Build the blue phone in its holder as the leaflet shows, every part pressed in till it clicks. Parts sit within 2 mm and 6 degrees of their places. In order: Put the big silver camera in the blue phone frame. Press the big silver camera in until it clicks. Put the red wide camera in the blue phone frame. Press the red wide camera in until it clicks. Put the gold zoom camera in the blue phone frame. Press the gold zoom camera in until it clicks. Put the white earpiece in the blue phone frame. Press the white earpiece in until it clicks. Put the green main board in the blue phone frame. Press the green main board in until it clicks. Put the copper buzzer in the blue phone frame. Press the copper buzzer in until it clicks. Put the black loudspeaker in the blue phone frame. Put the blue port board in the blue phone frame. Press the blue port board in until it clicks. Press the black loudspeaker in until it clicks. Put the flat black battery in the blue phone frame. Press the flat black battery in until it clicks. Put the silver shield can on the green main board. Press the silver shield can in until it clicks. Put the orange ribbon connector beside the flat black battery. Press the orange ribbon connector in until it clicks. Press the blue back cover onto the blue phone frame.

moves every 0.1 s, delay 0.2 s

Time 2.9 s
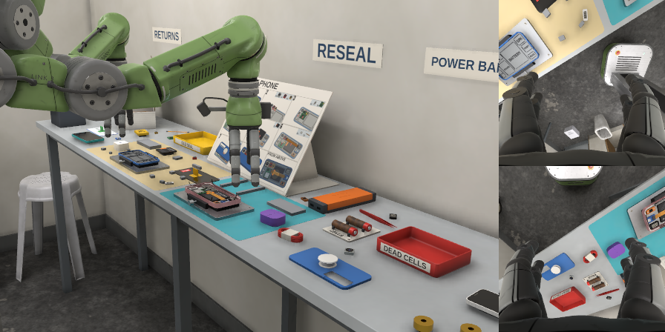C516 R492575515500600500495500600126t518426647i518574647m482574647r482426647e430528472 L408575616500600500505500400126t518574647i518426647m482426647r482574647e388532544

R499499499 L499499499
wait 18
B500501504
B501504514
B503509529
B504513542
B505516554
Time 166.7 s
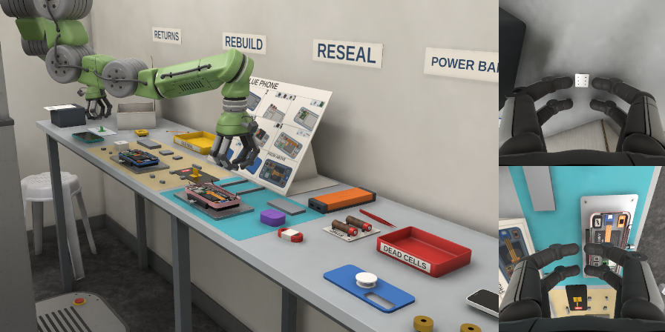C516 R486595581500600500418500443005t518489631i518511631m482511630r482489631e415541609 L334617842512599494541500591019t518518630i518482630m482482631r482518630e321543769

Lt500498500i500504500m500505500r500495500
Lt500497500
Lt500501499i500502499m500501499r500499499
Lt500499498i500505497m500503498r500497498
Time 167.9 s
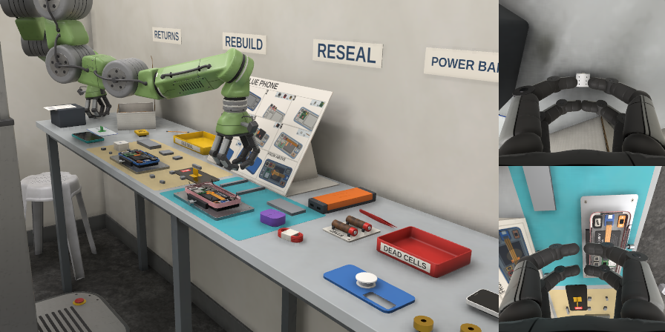C516 R486595581500600500418500443005t518489631i518511631m482511630r482489631e415541609 L334614842512599494541500591013t518515631i518486631m482493627r482507627e321542769

L500485499t500495497i500508496
L499491499i500507496m500500501r500500501
Lt500496498i500506497m500499501r500501501
hold
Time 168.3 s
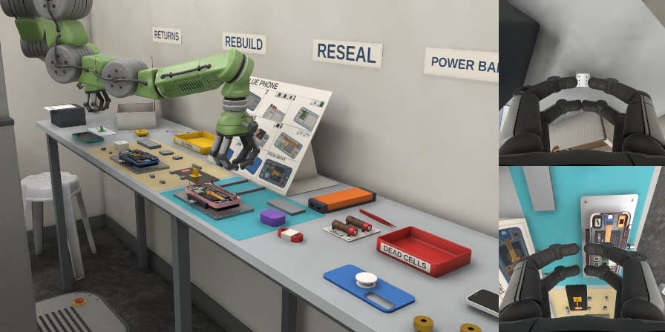C516 R486595581500600500418500443005t518489631i518511631m482511630r482489631e415541609 L334608842513599495541500591013t518515631i518486631m482493628r482507628e321541768

L500499500t500497498i500505497m500499500r500502500
L500498498i500504498m500498501r500502501
L504494488
L508489477500501500500t500496498i500506497m500500499r500499500
L514483465500502500500i500507497m500502499r500498499
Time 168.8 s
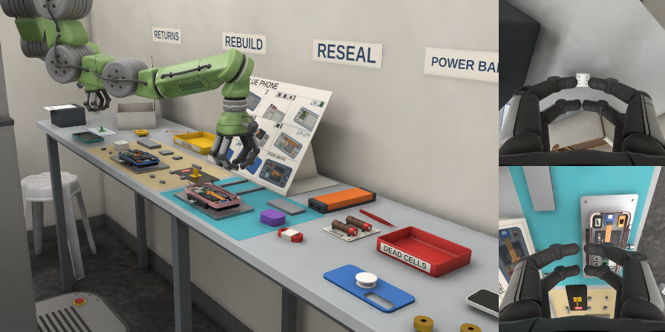C516 R486595581500600500418500443005t518489631i518511631m482511630r482489631e415541609 L334607841513599494541500591013t518515631i518486631m482491629r482509629e321543766

L518479457500503500500t500495497i500508496m500503498r500497498
L522479454500505500500m500502499r500498499
L525481454499507499500
L528483456498508499500i500507496
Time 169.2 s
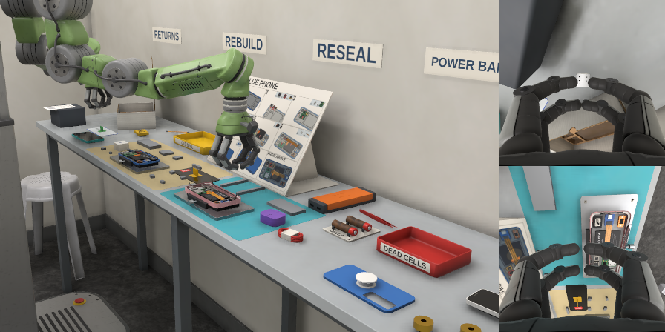C516 R486595581500600500418500443005t518489631i518511631m482511630r482489631e415541609 L342599823512599495545499589013t518515631i518486631m482493628r482507628e323548751

L530485457498509499500r500500501
L532487458498510499500t500496498m500500501
L534488458498511499500
L536490459498511499500i500506497
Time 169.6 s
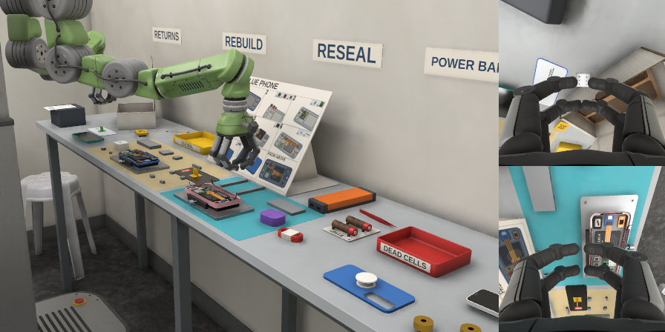C516 R486595581500600500418500443005t518489631i518511631m482511630r482489631e415541609 L353593807512599494554499584013t518515631i518486631m482493628r482508629e326548737

L537491460498511499500t500497498m500499500r500501500
L537493460498510499500i500505497m500498500r500502500
L537494460498510499500i500504498
L537495459499509499500
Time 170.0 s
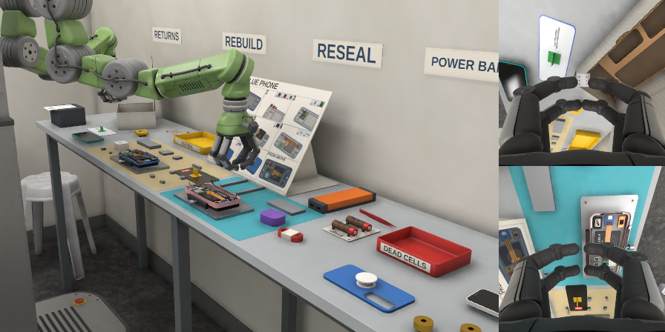C516 R486595581500600500418500443005t518489631i518511631m482511630r482489631e415541609 L370589787511599490568500573013t518515631i518486631m482492629r482509629e328547728

L536496459499508498500t500495497i500507496m500502499r500498499
L534498458498507498500t500494497i500509495m500504498r500496498
L532499457498507499500m500504498r500496498
L530500455499506499500
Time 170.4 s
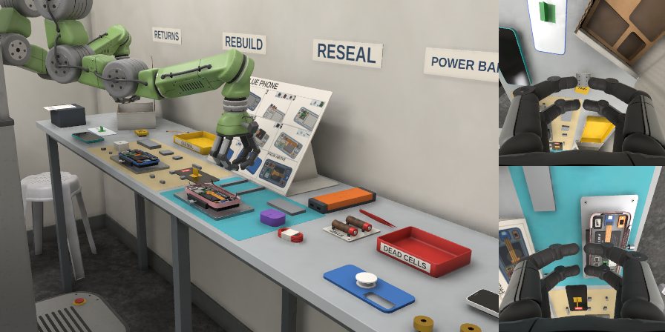C516 R487595581500600500418500443005t518489631i518511631m482511630r482489631e415541609 L384587772511599488576499566013t518515631i518486631m482492628r482509629e330546721

L529501454499505499500t500495497r500499499
L526502452499504500500i500508496m500501500
L523503451i500507496m500500501r500501500
L520505450499502499500t500496498i500507497m500499501
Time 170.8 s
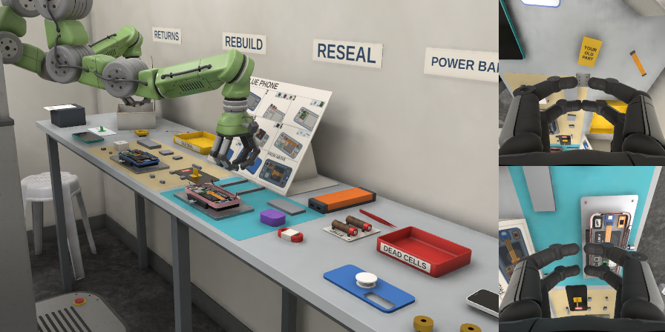C516 R487595581500600500418500443005t518489631i518511631m482511630r482489631e415541609 L398587749510599487581500558013t518515631i518486631m482493628r482507628e331546715

L517506449i500506497
L513507448500501500500
L510509448r500500501
L506511447
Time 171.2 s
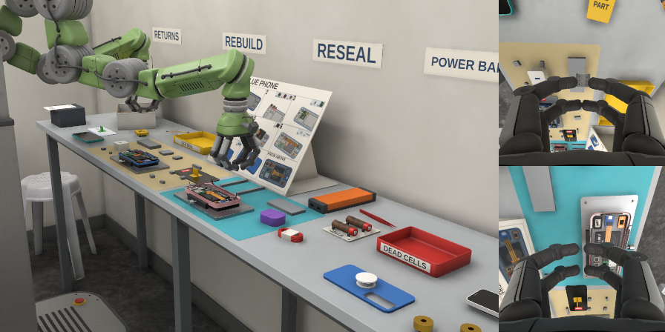C516 R487595581500600500418500443005t518489631i518511631m482511630r482489631e415541609 L406590727509599487582500557013t518515631i518486631m482493629r482508628e330547710

L504512447
L501513448t500497498m500499500
L498514449500499500500r500501500
L496514451i500505497
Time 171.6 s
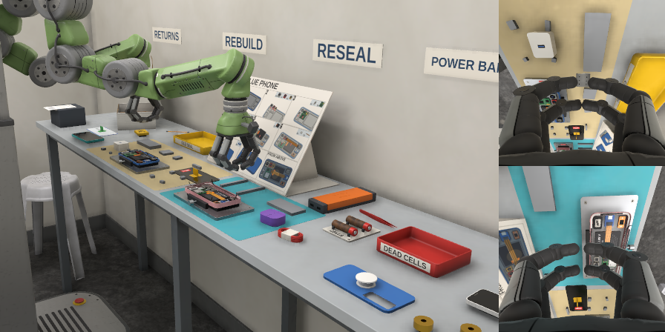C516 R487595581500600500418500443005t518489631i518511631m482511630r482489631e415541609 L408595704509599488582500557013t518515631i518486631m482492629r482508629e327549706

L494514455
L493513462t500496498i500507497m500501500r500499499
L492512467500500500500t500495497i500508496m500502499r500498498
L492511470r500497499
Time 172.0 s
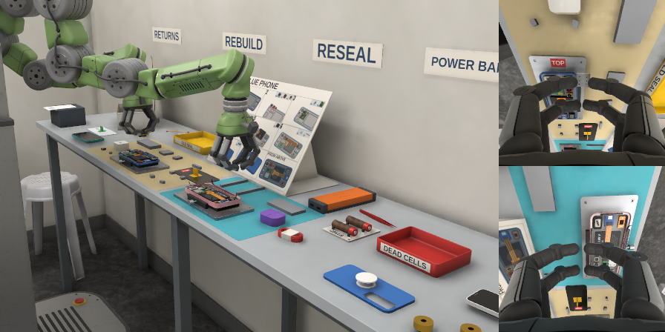C516 R487595581500600500418500443005t518489631i518511631m482511630r482489631e415541609 L406601687509599488582499557013t518515631i518486631m482492629r482509629e325551704

L492511471
L493510474r500499500
L494508479
L496503488t500496498i499507496
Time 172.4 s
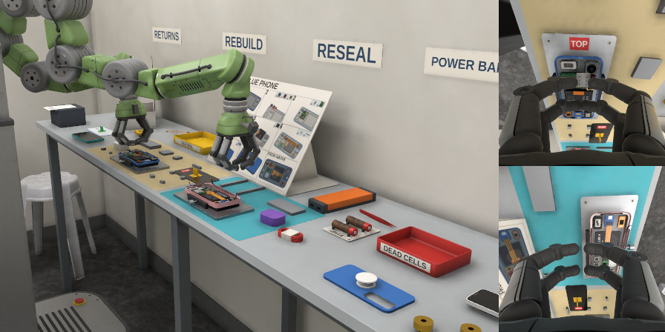C516 R487595581500600500418500443005t518489631i518511631m482511630r482489631e415541609 L403606674509599489582499558013t518515631i518486631m482493628r482507628e324553703

Lm500499500r500501500
Li499506497
L499500501500499501500i499506497
Li499506497
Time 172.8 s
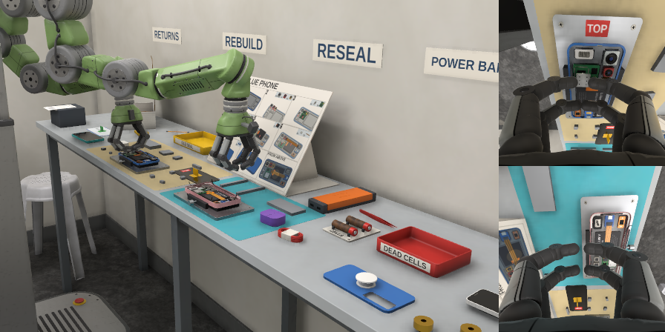C516 R487595581500600500418500443005t518489631i518511631m482511630r482489631e415541609 L402607669509599489582499558013t518515631i518487631m482492628r482508628e324553703

L499500500500500500500i499507497m500501500r500499500
Lt501495497i499507496
Li499507496
Li499507496
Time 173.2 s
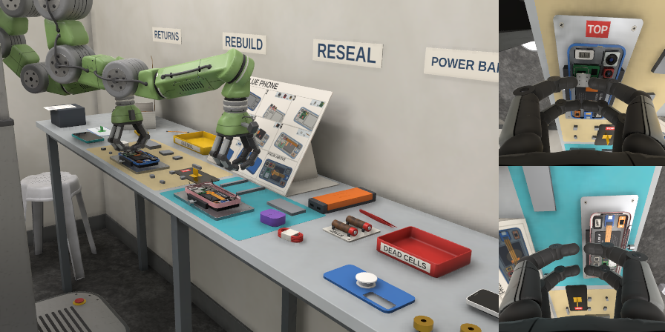C516 R487595581500600500418500443005t518489631i518511631m482511630r482489631e415541609 L402607669508599489581500558013t518515631i518487631m482492628r482508628e325553703

Lt500496498i499507497
Li499506497r500501500
Li499506497
Li499506497m500499500
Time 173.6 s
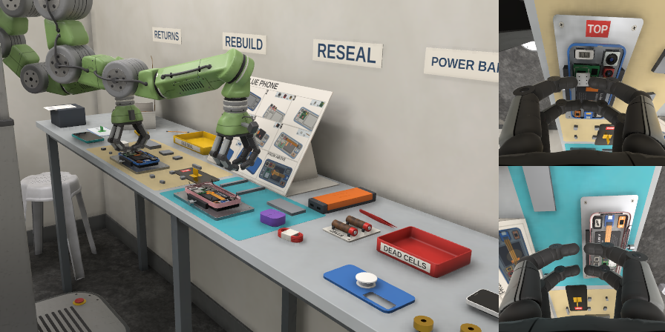C516 R487595581500600500418500443005t518489631i518511631m482511630r482489631e415541609 L402607669508599489581500558013t519515631i518487631m482493628r482507628e325553703

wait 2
L498499501m500501500r500499500
Lt500495497i500507496
Lm500502499
hold
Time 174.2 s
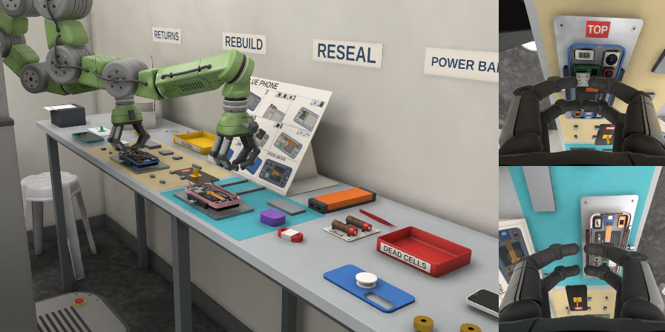C516 R487595581500600500418500443005t518489631i518511631m482511630r482489631e415541609 L402607670508599489581500558013t519515631i518486631m482493628r482508628e325553703

Lt500496498m500501500
Lm500499500
L498501500500501500500i500506497
L497502500500503500500m500499500r500501500
L496504500
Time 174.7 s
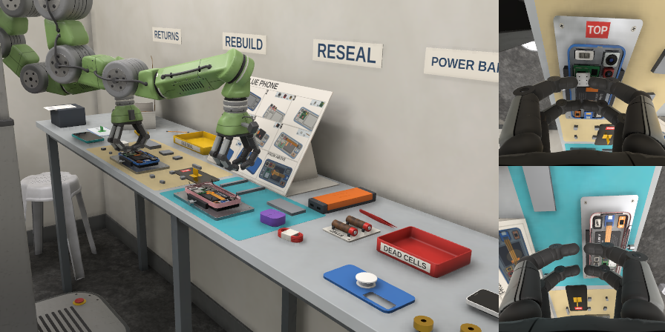C516 R487595581500600500418500443005t518489631i518511631m482511630r482489631e415541609 L402608670508599489582500558013t519516631i518487631m482492628r482508628e325553703

L497505500
L498504500i500507497m500501500r500499500
Lt500495497i500507496r500498499
L499500500t500497499i500504498r500499500
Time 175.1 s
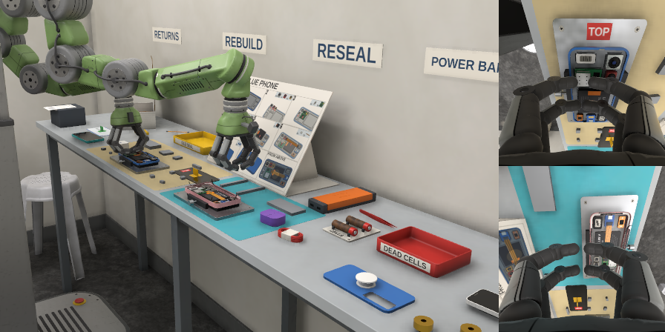C516 R487595581500600500418500443005t518489631i518511631m482511630r482489631e415541609 L401610670508599489583500556013t519516631i518487631m482492628r482508628e324553703

Lt499500500i500501500m500499500r500501500
Lt500501500i500499500m500498500r500502500
Lt500502500i500498500m500497500r500503500
Lt500503500i500496500m500495501r500505501
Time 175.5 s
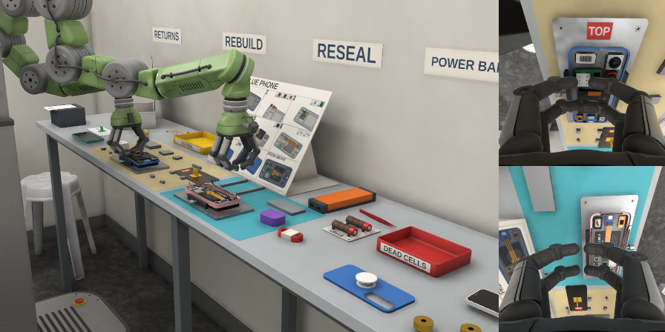C516 R487595581500600500418500443005t518489631i518511631m482511630r482489631e415541609 L401610670508599489583500556013t518516631i518487631m482492628r482508628e324554703

Lt500503499i500495499m500492501r500508501
Li500497500m500493502r500507502
Li500498500
Lt500499500m500497501r500503501
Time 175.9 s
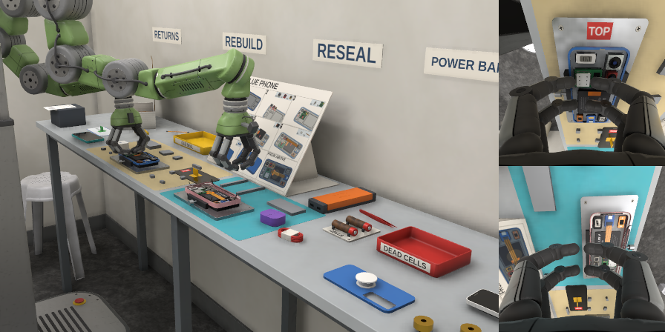C516 R487595581500600500418500443005t518489631i518511631m482511630r482489631e415541609 L401610670508599489583500556021t519519631i518482631m482485629r482516629e324554703

hold
L499498500499501499500
L499495500496501497500
L499493500494500496500
L500494500494500496500
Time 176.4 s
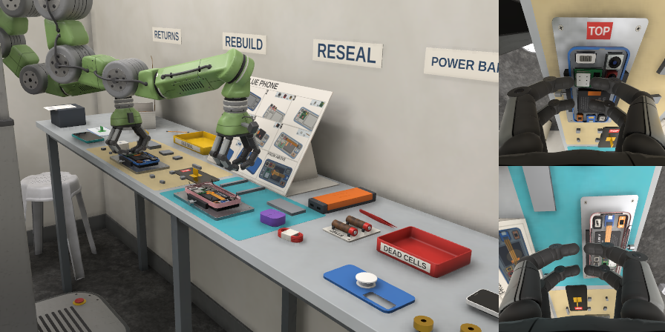C516 R487595581500600500418500443005t518489631i518511631m482511630r482489631e415541609 L401609669509599487583500555021t519518631i518481631m482482630r482518630e323554703

L501496499496500497500t500494500i500505500m500505500r500495500
hold
Li500505500m500505500r500495500
Lt500497500i500505500m500505500r500495500
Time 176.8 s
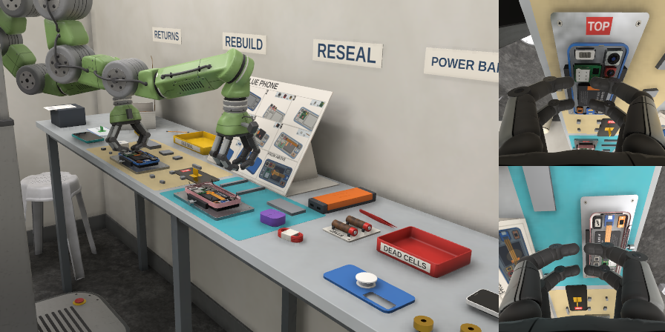C516 R486595581500600500418500443005t518489631i518511631m482511630r482489631e415541609 L402607669513597480583500555016t519515631i518484631m482484630r482516631e321554704

L498501500
Lt500500499i500503498m500502499r500498499
L499501501t500498498i500506497m500505497r500494497
L499502501t500501500i500501500m500501500r500499500
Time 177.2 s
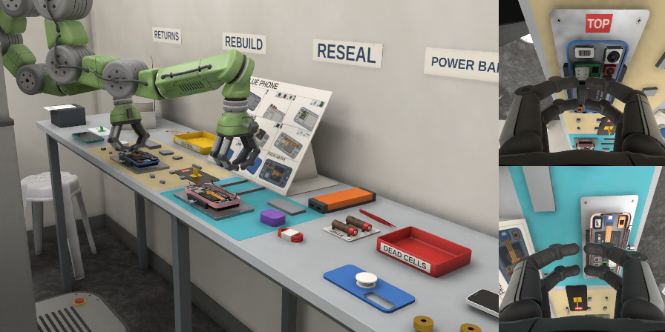C516 R487595581500600500418500443005t518489631i518511631m482511630r482489631e415541609 L402607669513597480583500555006t519511631i518489631m482489630r482511630e320554704

L499504500t500499499i500503499m500503499r500497499
L499505500t500499502i500498502m500498502r500502502
L499507500t500499501i500498501
L499509500r500502501
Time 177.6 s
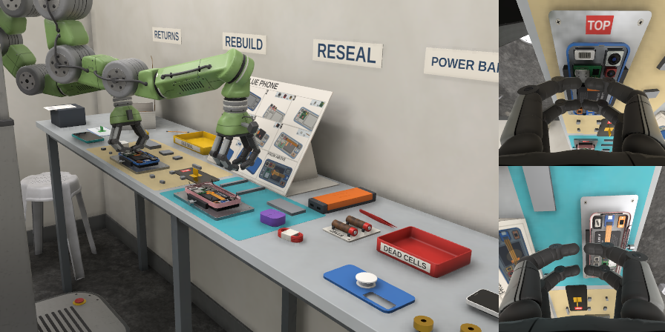C516 R487595581500600500418500443005t518489631i518511631m482511630r482489631e415541609 L402609669513597480583500555003t519511629i518492629m482492629r482508629e320555704

L498512500
L498515500i500499503
L497515500t500502503i500498503m500501500r500499500
L497515500t500500502i500501502m500504498r500496498
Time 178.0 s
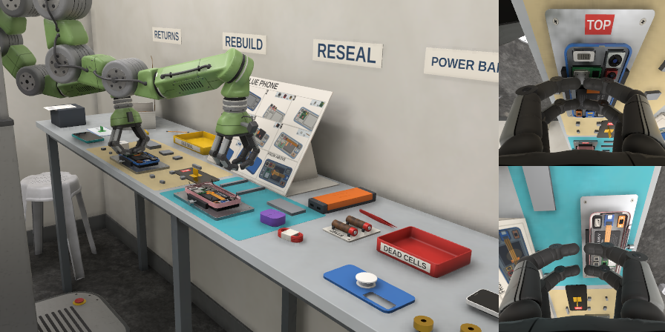C516 R486594581500600500418500443005t518489631i518511631m482511630r482489631e415541609 L402610669514597481583499555002t519509628i518490627m482490631r482510631e321555704

L497512500t500500502
L497507500t500502503i500500503m500500499r500500499
L497501500t500503504i500499504m500496501r500504501
L497495500t500503504i500498504r500505501
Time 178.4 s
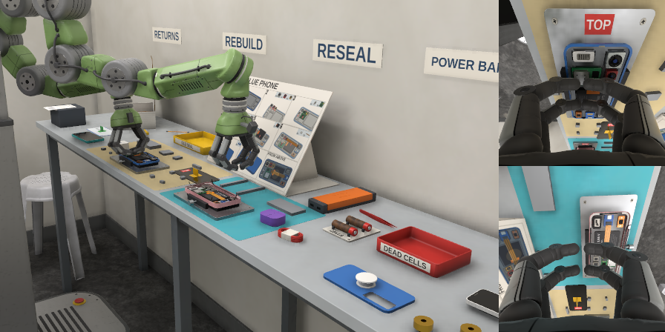C516 R486595581500600500418500443005t518489631i518511631m482511630r482489631e415541609 L402610669513597481583499555003t519509627i518490626m482493629r482507629e321555704

L498488500t500503504i500497504m500497501
L499481501t500503502r500502501
L498480500t500501500
L498485500
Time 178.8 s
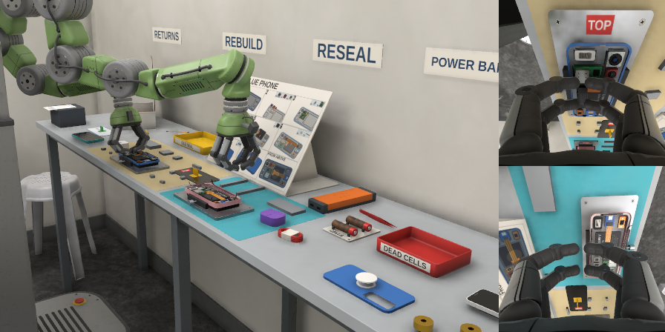C516 R487595581500600500418500443005t518489631i518511631m482511630r482489631e415541609 L402607669513597481583500555007t519512631i518488631m482489630r482512630e321554704

L499491500i500500499
hold
hold
hold
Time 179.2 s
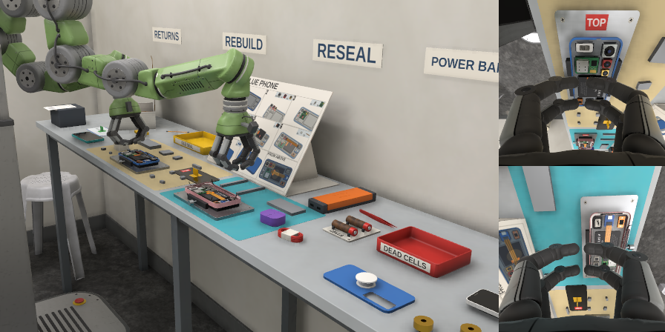C516 R486595581500600500418500443005t518489631i518511631m482511630r482489631e415541609 L402601669513597480583500555008t519512631i518488631m482489630r482512631e321552704

L500499508500491500500t500505500i500495500m500494500r500505500
L502499517501482500500
L503500525501474501500
L505500530501468501500
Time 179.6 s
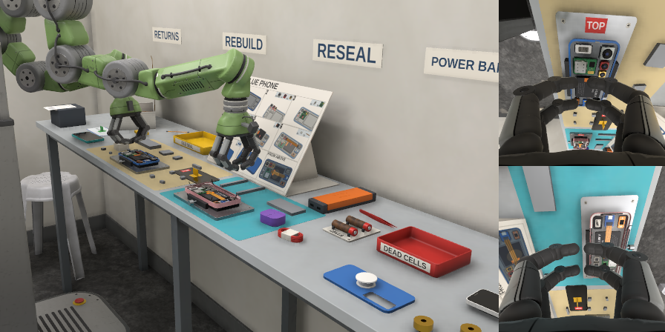C516 R487595581500600500418500443005t518489631i518511631m482511630r482489631e415541609 L403601674516597484572500569017t519517631i518484630m482484630r482516631e320552705

L506499532501465502500i500499500
L505500532501465502500
L506500532501465502500
L505500533501464502500
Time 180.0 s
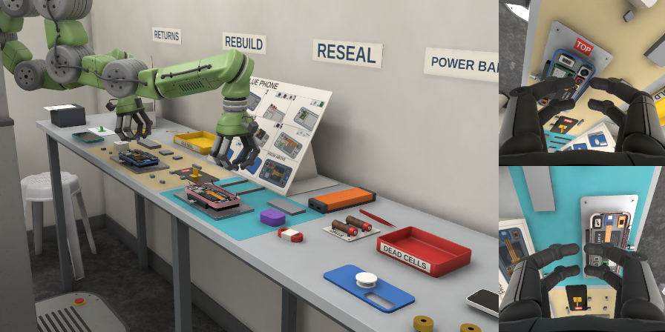C516 R487595581500600500418500443005t518489631i518511631m482511630r482489631e415541609 L406601686519598492535501594019t519518631i518483630m482483631r482517631e319550705

L506499533501465502500
L505499533501465502500
L506499533500464502500
L505500532500464502500
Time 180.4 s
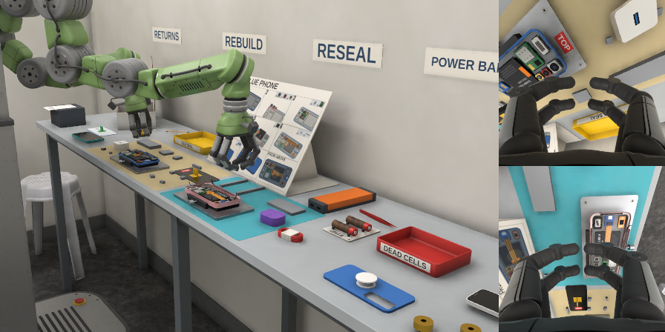C516 R487595581500600500418500443005t518489631i518511631m482511630r482489631e415541609 L409601700517599503483500599019t519518631i518483630m482483631r482517631e322548705

L506499532500465502500
L506499532499465501500
L505499533499465501500
L505499533499464501500
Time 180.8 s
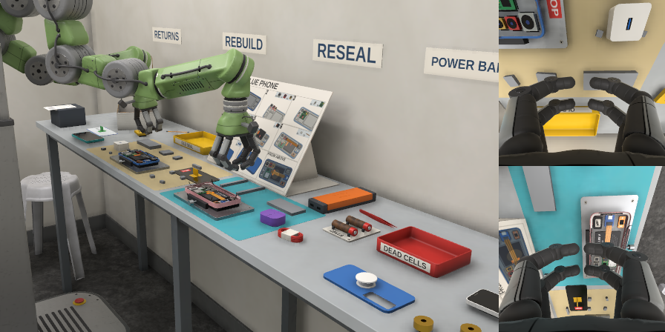C516 R487595581500600500418500443005t518489631i518511631m482511630r482489631e415541609 L412601714510599508435500576019t519518631i518483630m482483631r482517631e328546706

L506499533498464501500
L506499532498465501500
L505499532499465500500
L505499532499465500500
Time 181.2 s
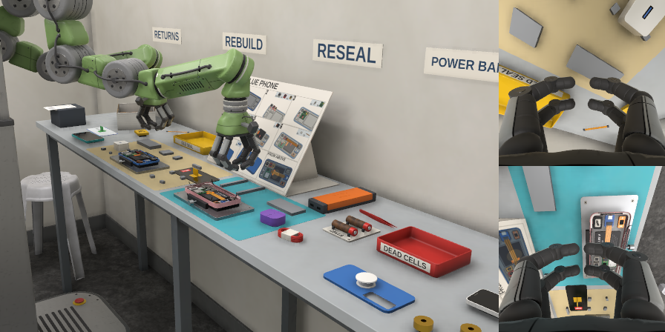C516 R487595581500600500418500443005t518489631i518511631m482511630r482489631e415541609 L415601728503600509405500532019t519518631i518483630m482483631r482517631e337543709

L505499533498465500500
L505499533498465499500
L506500532498465499500
L506499532498464499500
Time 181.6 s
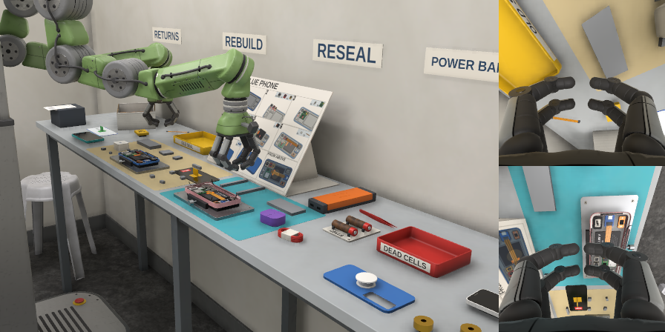C516 R487595581500600500418500443005t518489631i518511631m482511630r482489631e415541609 L418601742498600506402500480019t519518631i518483630m482483631r482517631e345539715

L505499533499464498500
L505499533499465498500
L505499532499465498500
L506499532499465498500
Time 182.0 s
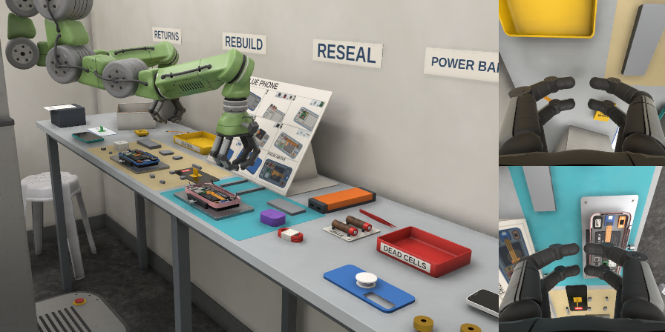C516 R487595581500600500418500443005t518489631i518511631m482511630r482489631e415541609 L421601756497600502426499433019t519518631i518483630m482483631r482517631e352535722

L505502531500469498500
L505505530500474498500
L504511527500483498500
L504516524500493498500
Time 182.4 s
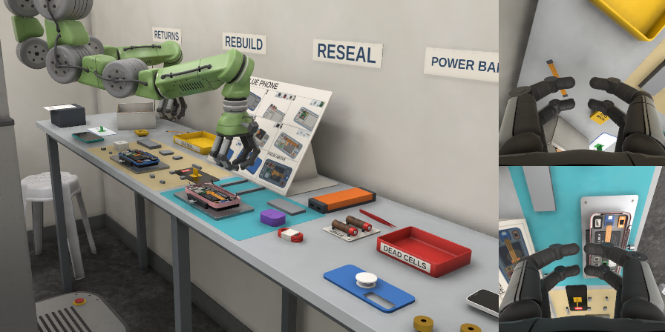C516 R487595581500600500418500443005t518489631i518511631m482511630r482489631e415541609 L424603770499600500464499407019t519518631i518483630m482483631r482517631e358532731

L503518520501498499500
L502515516
L500509509
hold
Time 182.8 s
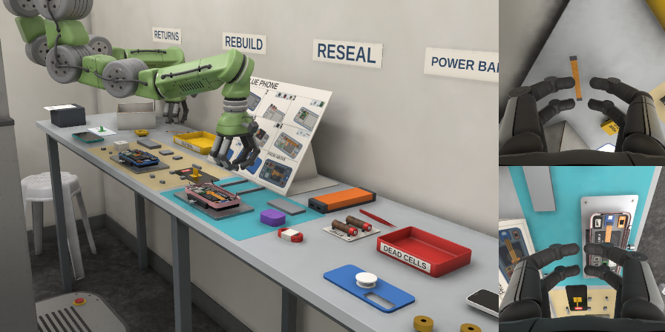C516 R487595581500600500418500443005t518489631i518511631m482511630r482489631e415541609 L426610779500600500471500404019t519518631i518483630m482483631r482517631e363533737

hold
hold
hold
hold
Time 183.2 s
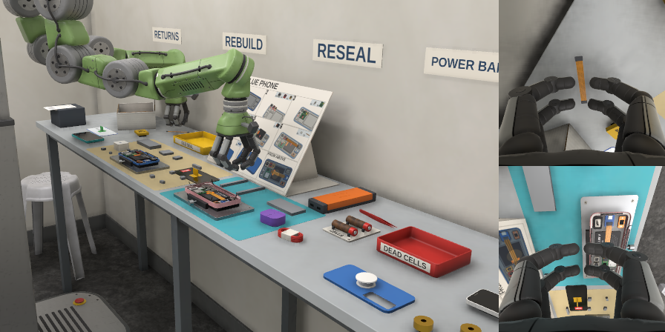C516 R486595581500600500418500443005t518489631i518511631m482511630r482489631e415541609 L426610779500600500471500404019t519518631i518483630m482483631r482517631e363533737

L500508500
L500516500
L499516499
L499511500
